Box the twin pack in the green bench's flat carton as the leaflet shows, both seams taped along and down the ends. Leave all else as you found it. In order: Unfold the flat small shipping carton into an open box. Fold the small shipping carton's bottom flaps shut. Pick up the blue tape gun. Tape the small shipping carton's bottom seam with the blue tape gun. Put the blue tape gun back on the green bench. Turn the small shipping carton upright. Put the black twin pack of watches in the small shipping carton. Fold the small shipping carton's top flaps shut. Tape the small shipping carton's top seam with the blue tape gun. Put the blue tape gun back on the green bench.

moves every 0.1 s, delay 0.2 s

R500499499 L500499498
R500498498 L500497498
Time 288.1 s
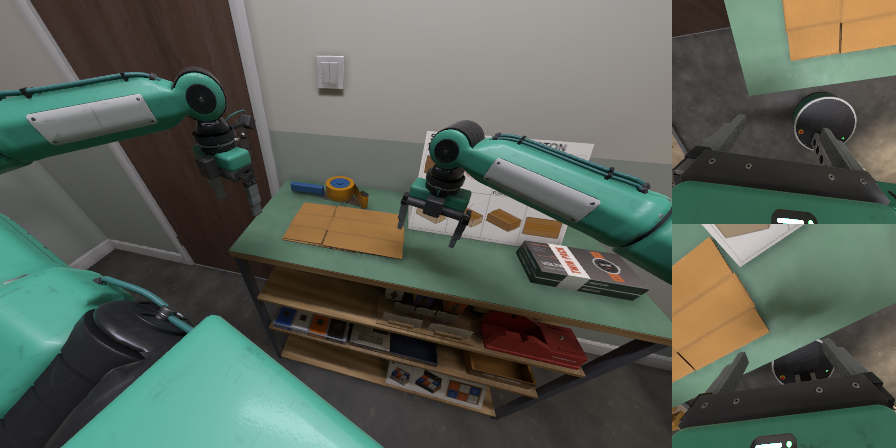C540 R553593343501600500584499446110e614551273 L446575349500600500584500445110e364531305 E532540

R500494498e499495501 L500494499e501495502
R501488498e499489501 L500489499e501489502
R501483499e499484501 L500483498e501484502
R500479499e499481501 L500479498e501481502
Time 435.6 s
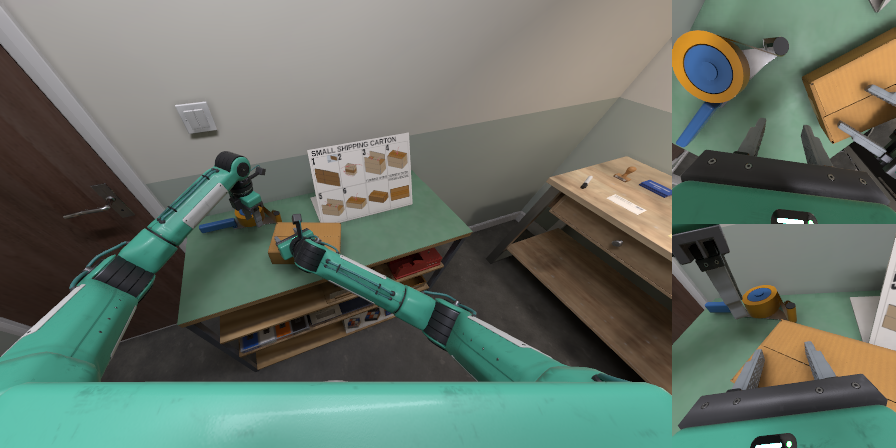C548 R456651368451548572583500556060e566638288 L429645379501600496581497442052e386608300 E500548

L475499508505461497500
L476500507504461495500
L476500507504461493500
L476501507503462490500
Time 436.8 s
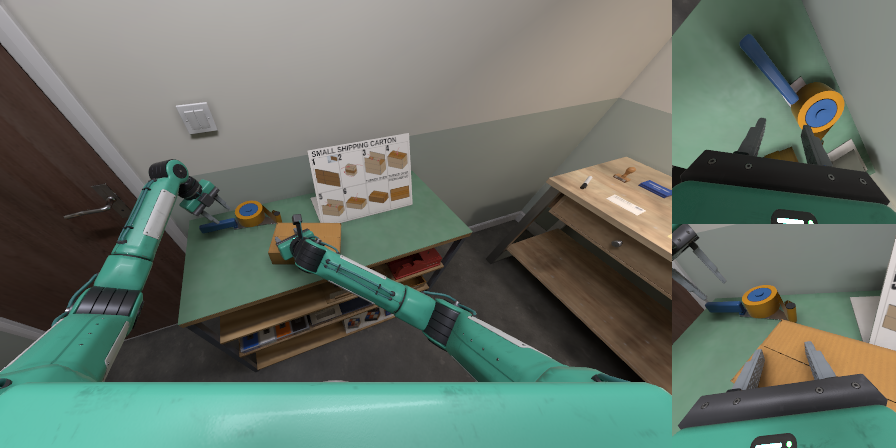C548 R456652368451548572583500556060e566638288 L398646389531594516541471587052e382617289 E500548

L484503505486474479500
L486503504487477481500
L489501504489482486500
L492500502492487490500
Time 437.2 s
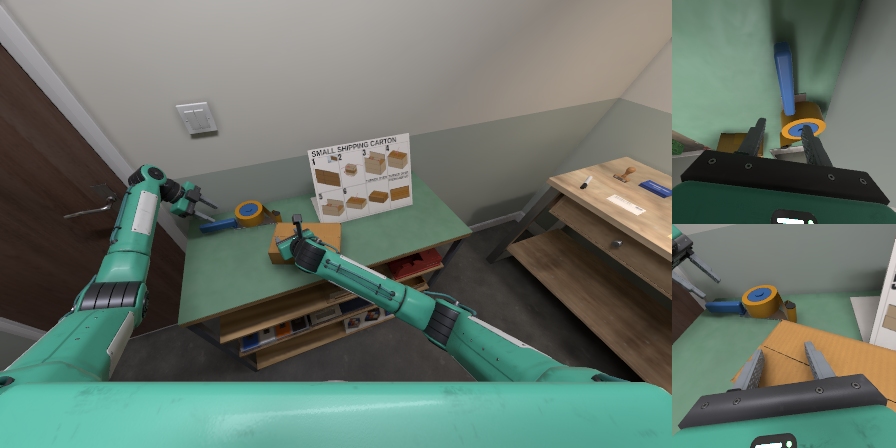C548 R456652368451548572583500556060e567638288 L390648392552583517492485598052e385615293 E500548

L496499501496493495500
hold
hold
L501499499500500500500
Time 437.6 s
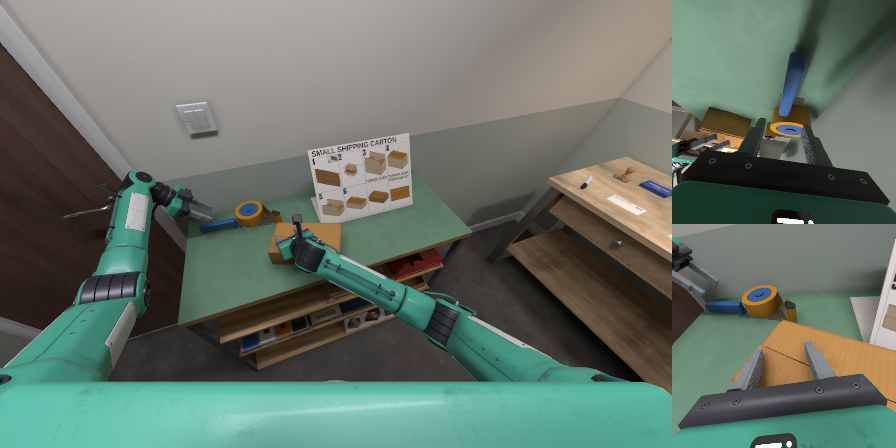C548 R456652368451548572583500556060e567638288 L386649393562576519471500596052e385613295 E500548

L501501500
L505510502
L511521504
L516530505
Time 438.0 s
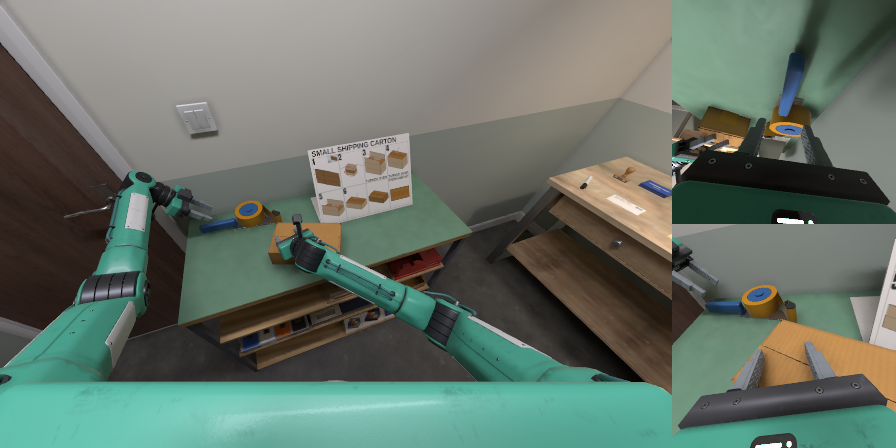C548 R456652368451548572583500556060e567638288 L386649393562576519470500596052e385613295 E500548

L518533506
L515530505
L511524503
L507520502
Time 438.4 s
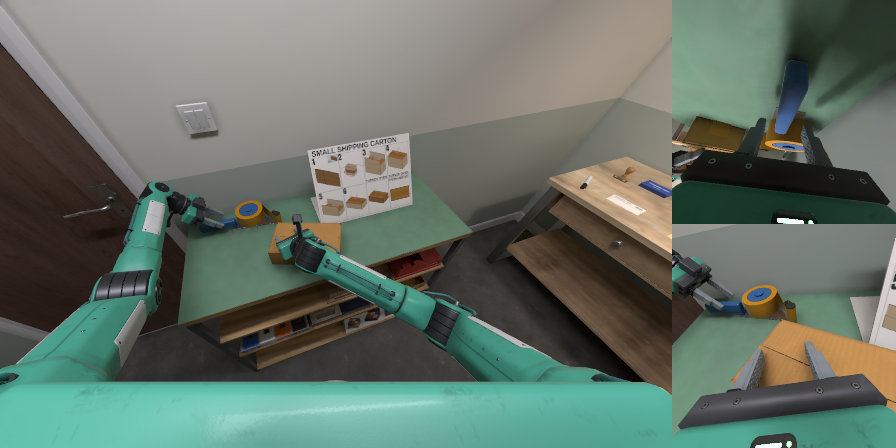C548 R456652368451548572583500556060e566638288 L392662396562576519471500596052e390614297 E500548

L505518501
L503510500
hold
hold
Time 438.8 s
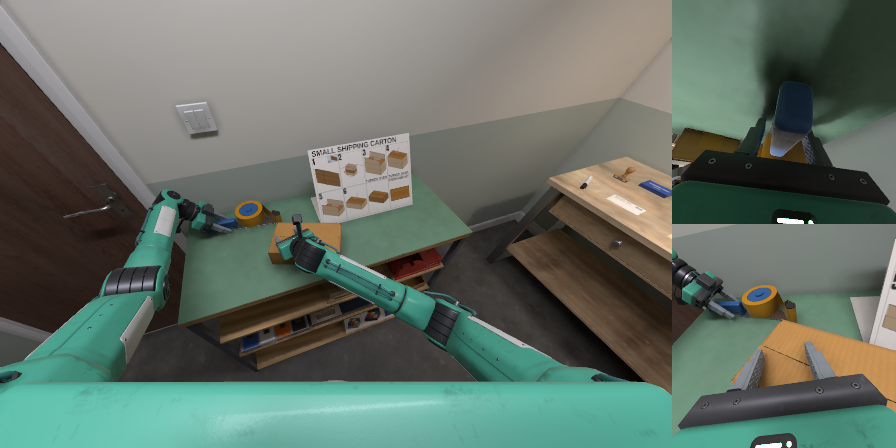C548 R456652368451548572583500556060e566638288 L394670397562576519471500596052e393614300 E500548

L501502498499500500460
L502502498499500500460
L502502498499500500460
L502502498500500500474
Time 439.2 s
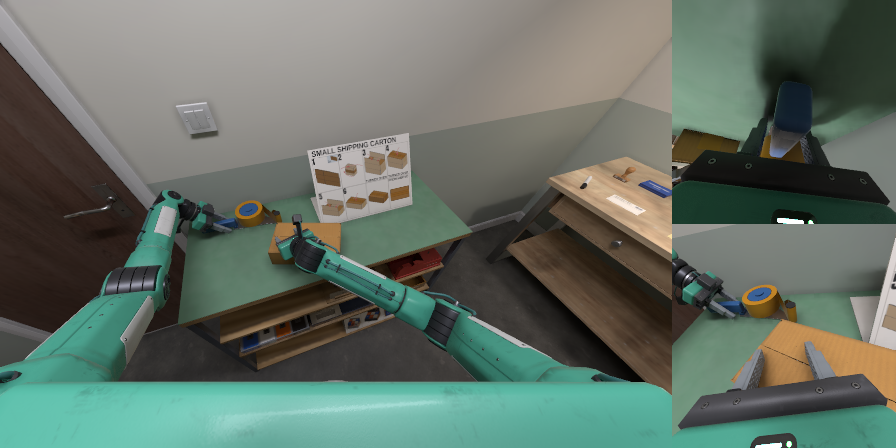C548 R456652368451548572583500556060e566638288 L394670397561577519471500596037e393614300 E500548

hold
L502502498499500499500
hold
hold
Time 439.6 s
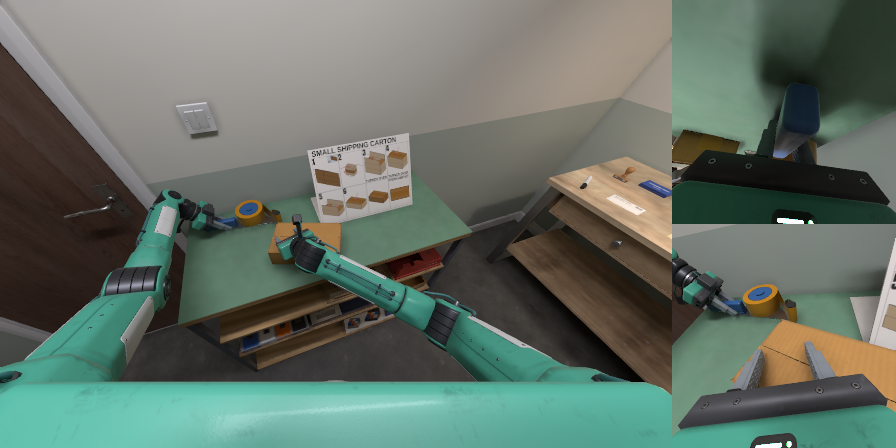C548 R456652368451548572583500556060e566638288 L394670397561577519471499596022e393614300 E500548

L501491498
L500479497
L494464498
L487456495
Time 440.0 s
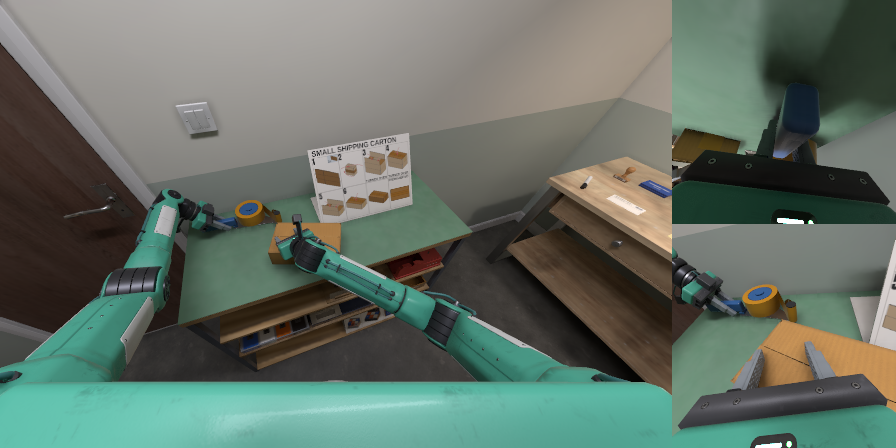C548 R456652368451548572583500556060e566638288 L394669396561577518471501596022e393614299 E500548

L481456493
L478462492
L480470493
L486477495
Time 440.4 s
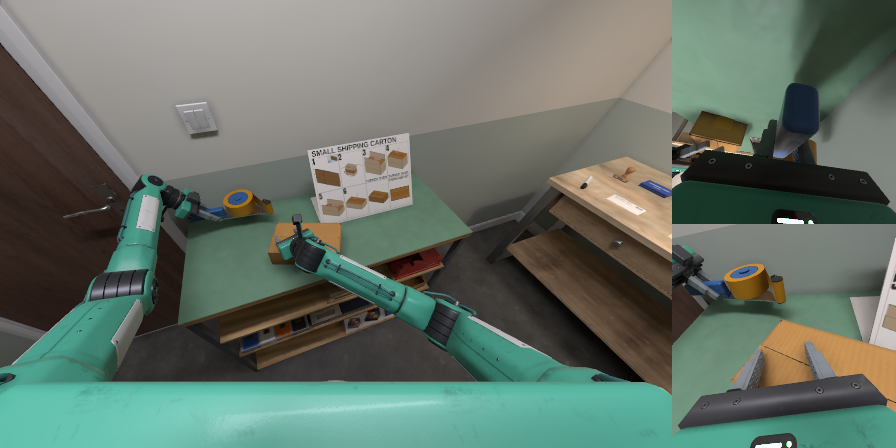C548 R456652368451548572583500556060e567638288 L388653394561577518471501596022e388613297 E500548

L494487497
hold
L501498499
hold
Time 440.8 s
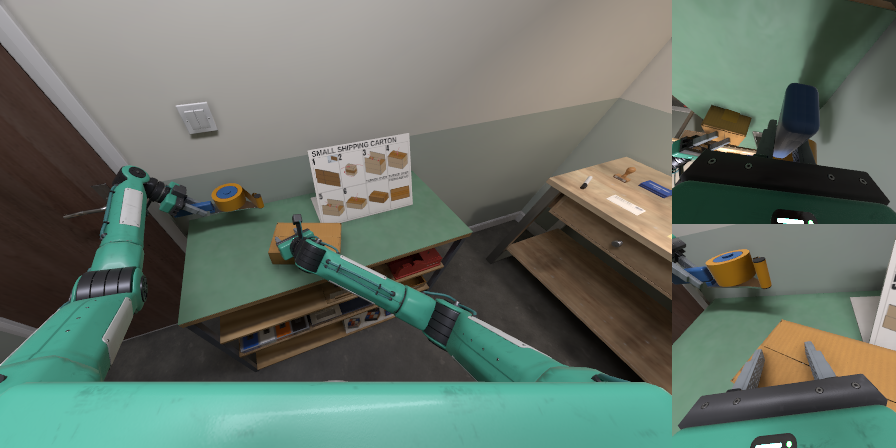C548 R456652368451548572583500556060e567638288 L383645393561577518471501596022e384610296 E500548

L502497500502501499500
L508490502505506502500e499498501
L516482504509512506500e500498503
L525473506513519510500e503497506
L533466509516525512500
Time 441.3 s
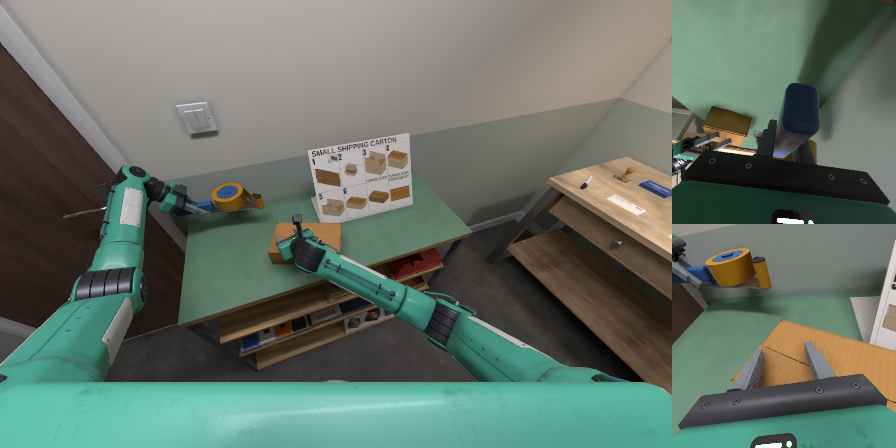C548 R456652368451548572583500556060e567638288 L384644393560578518474498597022e384610296 E500548

L540462510518528514500
L545459511520528515500
L548460510520526515500
L550460509519525514500
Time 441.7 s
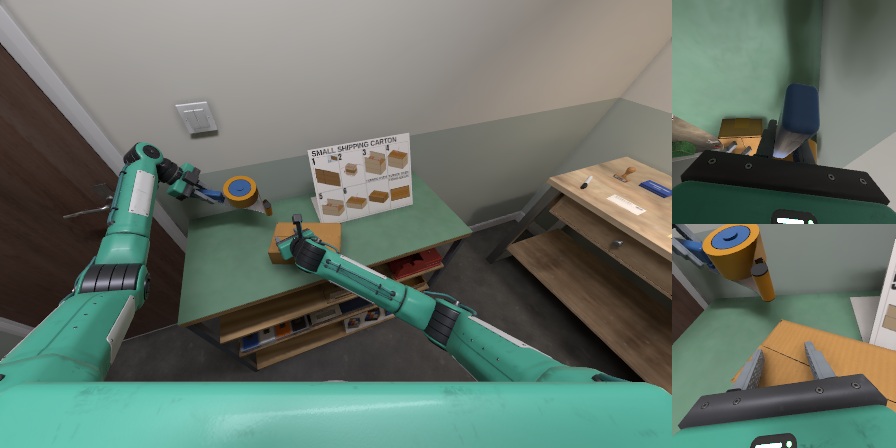C548 R456652368451548572583500556060e567638288 L397631397550585516512475596022e386609299 E500548

L553463507519523513500
L554465505518520512500
L556467503517518512500
L557470501516517512500
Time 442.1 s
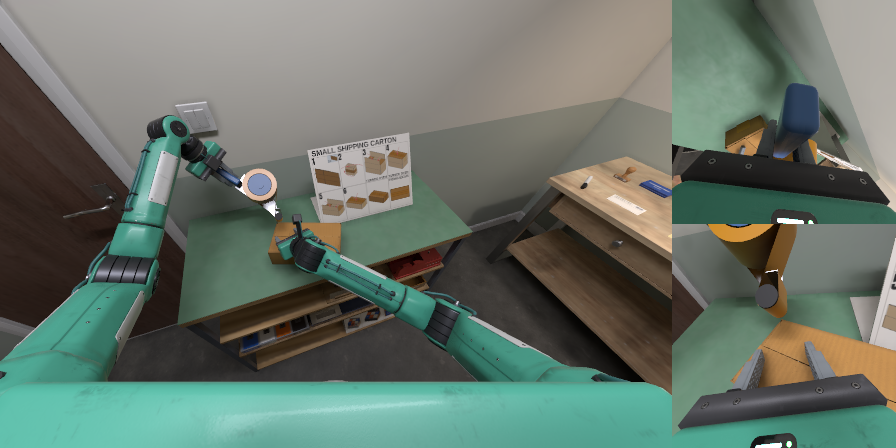C548 R456651368451548573583500556060e566638288 L421613401535590527557456570022e392607304 E500548

L559472498516516512500
L559473496515514512500
L560476493514512512500e518493513
L560479491514511512500
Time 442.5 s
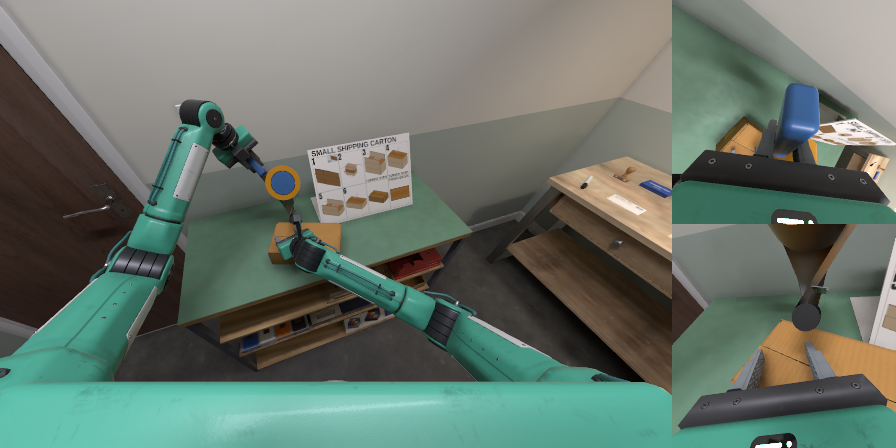C548 R456651368451548573583500556060e566638288 L442603401527588540578456545022e397606307 E500548

L561482488513510512500
L561484486512509512500
L561487482511508512500
L560490479510508513500
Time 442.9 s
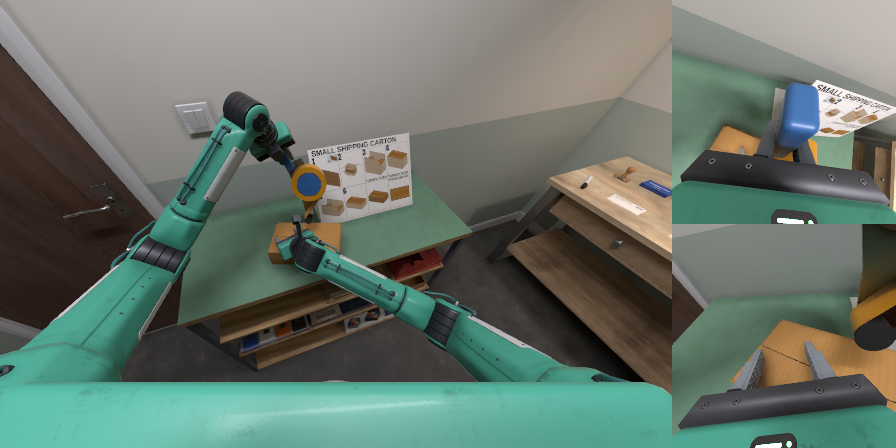C548 R456652368451548573583500556060e566638288 L468594397517582555591466522022e405604313 E500548

L558492477509507513500
L558494476508506513500e536487514
L557498472508506514500
L555502470507505514500
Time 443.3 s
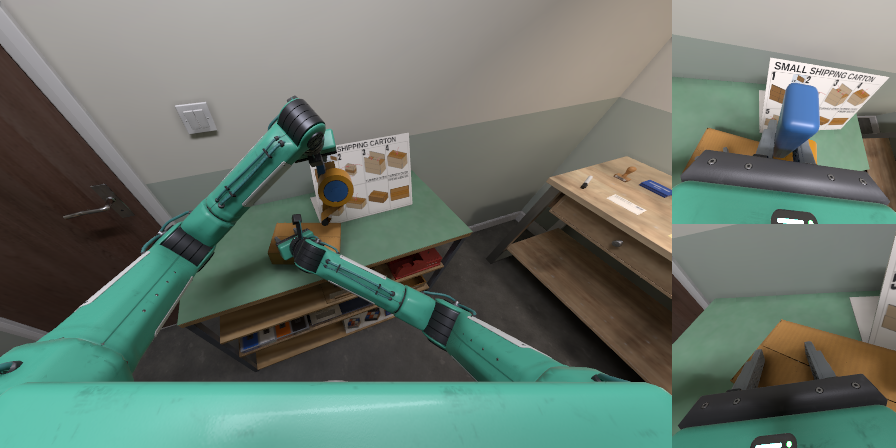C548 R456652368451548573583500556060e566638288 L493590388508574566598484507022e418601318 E500548

L554510471506505514500
L551517476505504513500
L542528484503502511500
L531536491500501508500e528505496
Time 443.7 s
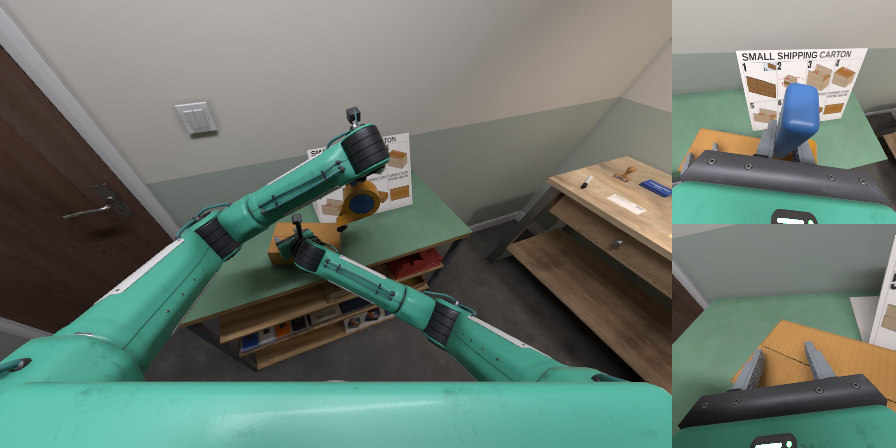C548 R456651368451548573583500556060e566638288 L517592376497567575600505499022e436596322 E500548

L516537495499501505500e514508495
L505533497500501503500
L498529498500500501500
L495525499
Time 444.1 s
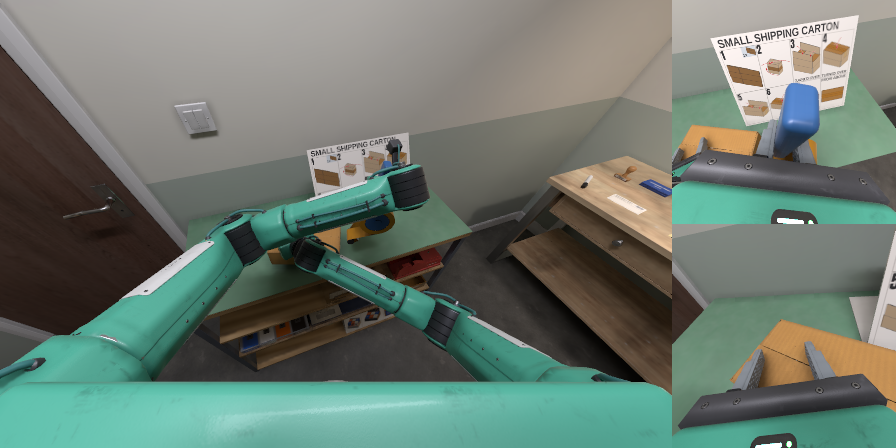C548 R455652368451548573583500556060e565638288 L530606371490563577598519497022e447599321 E500548

L496514500
hold
L500499499
hold
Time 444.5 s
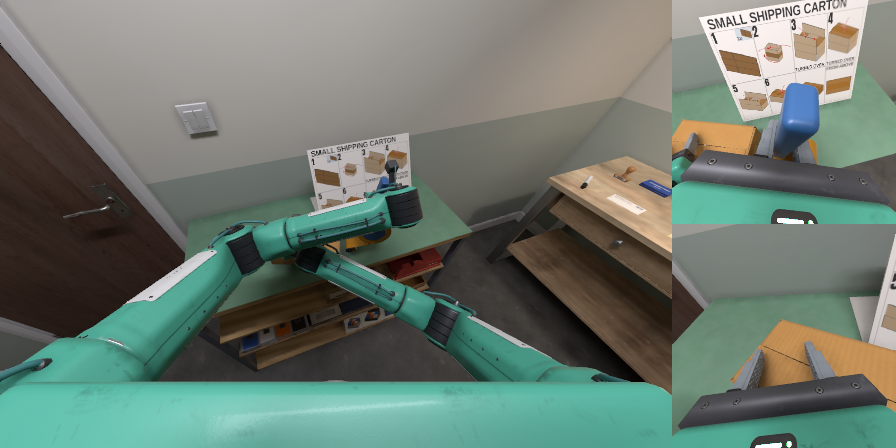C548 R456652368451548572583500556060e566638288 L530617371489563577598520497022e446604318 E500548

hold
L499498499500500501500
R501510498 L496498500
R501512498 L491499501501500501500
R501513498 L488499501
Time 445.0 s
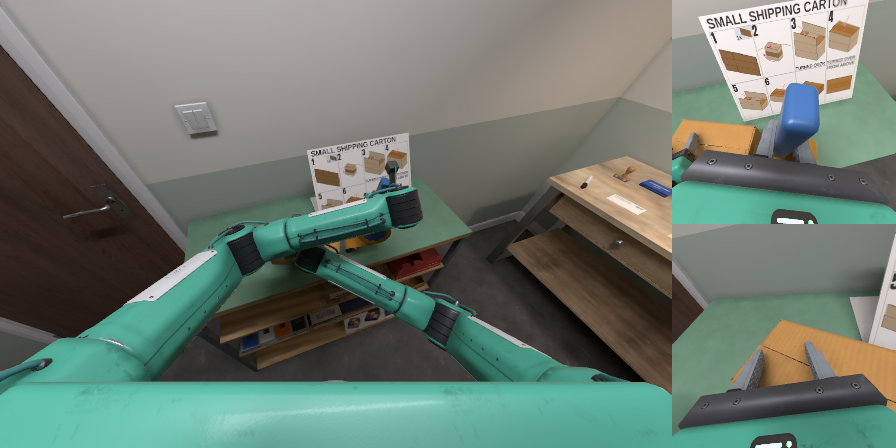C548 R456652368451548572583500556060e566638288 L530617371489563577598521497022e446604318 E500548

R500513499 L489499500
L491499500500499500500
L491499500
L492499500
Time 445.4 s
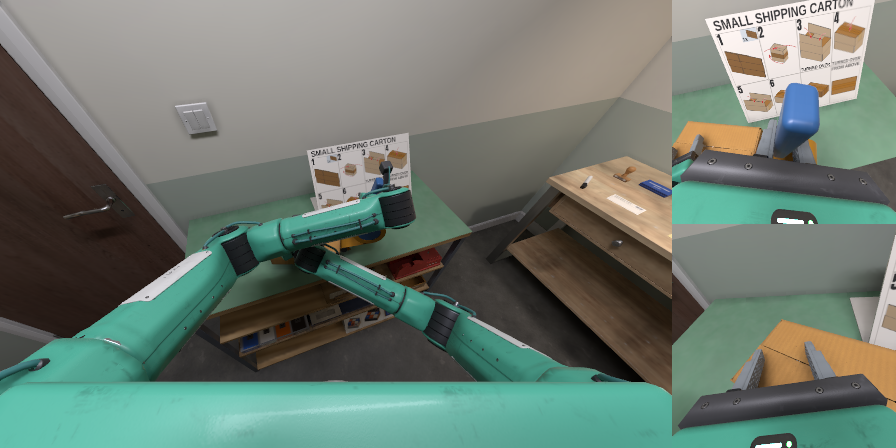C548 R455652368450547573583500556060e565638288 L526617372489563577598520498022e442605318 E500548

L494499500500500503500
hold
hold
L495499500
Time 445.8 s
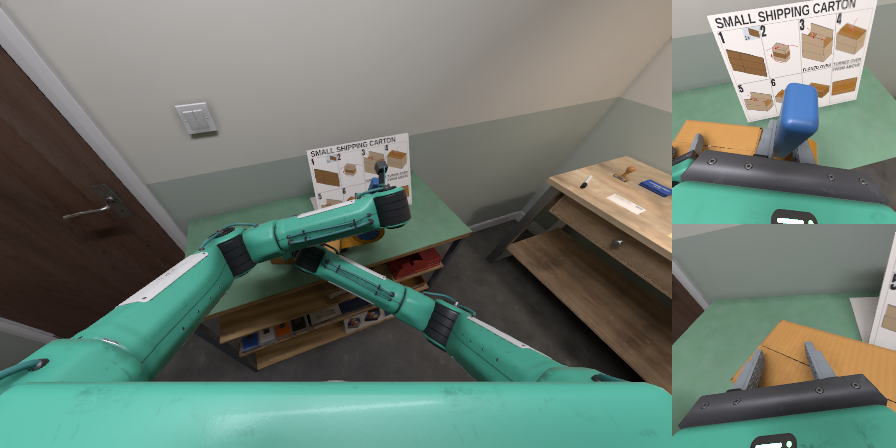C548 R455652369450547573583500556060e565638288 L524617372490563577598519497022e440605318 E500548

L493498500e498494504
L494493500
L495487500
L497484500
L497483500
